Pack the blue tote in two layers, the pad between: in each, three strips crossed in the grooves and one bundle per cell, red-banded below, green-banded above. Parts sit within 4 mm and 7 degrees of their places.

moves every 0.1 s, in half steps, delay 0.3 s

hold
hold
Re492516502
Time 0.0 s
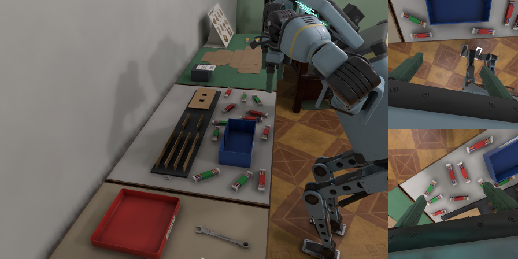C534 R575624561500600499449499414110e625587618 L564615488499600500551501586110e594582421

hold
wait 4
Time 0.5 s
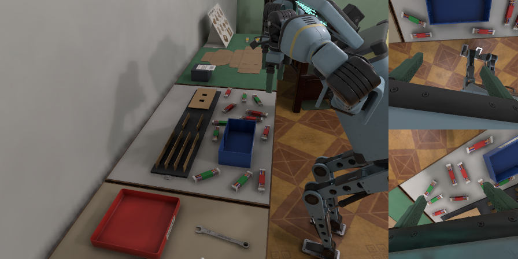C534 R575624561500600499449499414110e624590618 L564615488500600500551501586110e594582421

B500502501
B501505502
B501509504
B501511505
B502514506
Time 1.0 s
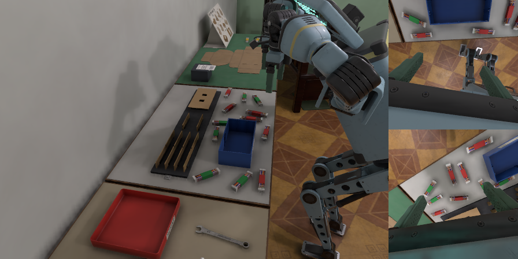C534 R575624561499600499450499414110e623589618 L564615488499600499551501586110e594582421

B502517507
B502519509
B503521510
B503524511
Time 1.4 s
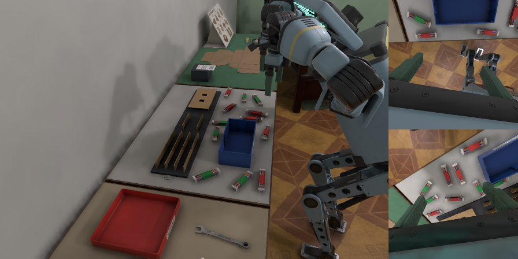C534 R571624555499600499451499413110e619589613 L562615482499600499550501587110e593582416

B503526512
B503529513
B504531514
B504532514
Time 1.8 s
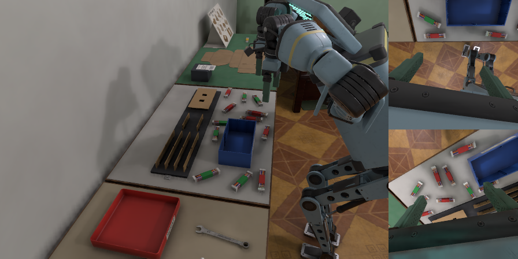C534 R564624544500600499454499411110e611589604 L557615470499600499547501588110e590582406

B504534515
B504536516
B504537517
B504538517
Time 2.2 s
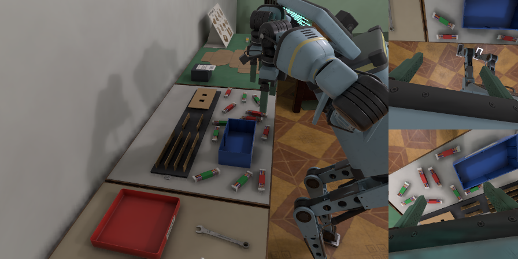C534 R557624530500600499457499410110e600589591 L552615457499600500544501590110e588582392

B505539518
B505539518
B504539518
B504540518
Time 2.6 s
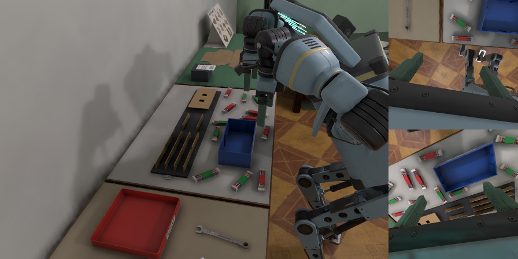C534 R546624509500600499462499408110e588589574 L546615435500600499539501592110e585582375

B505540518
B505540518
B505540518
B504539518
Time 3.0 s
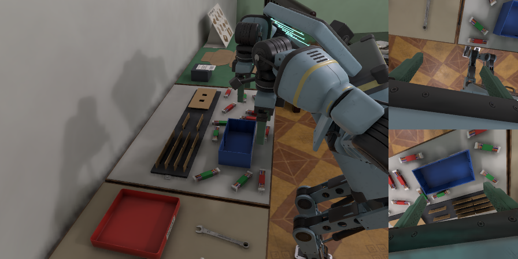C534 R537624488500600499467499406110e575589556 L541615414500600500534501594110e583582356

B504538517
B504537517
B504536516
B504535516
